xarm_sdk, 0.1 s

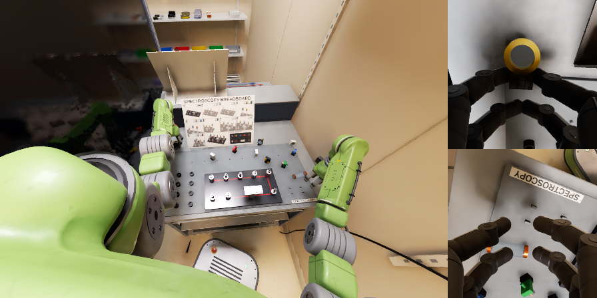R 549 -240 111, 0 0 -100, -77 64 0, 22, tips 18 -19 146, 18 19 146, -18 19 147, -18 -19 147. L 507 516 50, -17 -10 -98, 51 -86 0, 16, tips 18 15 147, 18 -18 147, -18 -5 143, -18 6 143. Base. Camera 103 30 758, 56 23 -80, 39 -92 0
right.set_servo_cartesian([548.6, -239.5, 110.8, -180.0, 0.0, -129.9])
right.set_gripper_position(146)
right.move_thumb(18.5, -18.6, 146.3)
right.move_index(18.4, 19.0, 146.4)
right.move_middle(-18.4, 18.7, 146.7)
right.move_ring(-18.4, -18.6, 146.7)
left.set_servo_cartesian([507.1, 516.0, 50.0, 180.0, 11.1, 30.9])
left.set_gripper_position(109)
left.move_thumb(18.2, 14.6, 146.8)
left.move_index(18.4, -17.6, 147.0)
left.move_middle(-18.4, -5.2, 143.0)
left.move_ring(-18.4, 5.8, 142.9)
base.move(0.0, 0.0, 0.0)

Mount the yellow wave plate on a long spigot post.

right.set_servo_cartesian([548.5, -239.4, 110.9, -180.0, 0.0, -129.9])
right.set_gripper_position(144)
right.move_thumb(18.5, -18.8, 146.4)
right.move_index(18.4, 18.6, 147.0)
right.move_middle(-18.4, 19.0, 146.8)
right.move_ring(-18.4, -19.0, 146.8)
left.set_servo_cartesian([506.9, 515.0, 50.7, 179.9, 11.2, 30.9])
left.set_gripper_position(9)
left.move_thumb(18.2, -3.2, 139.1)
left.move_index(18.4, 9.4, 135.2)
left.move_middle(-18.4, 8.3, 135.7)
left.move_ring(-18.4, -7.2, 136.0)
base.move(0.0, 0.1, 0.0)
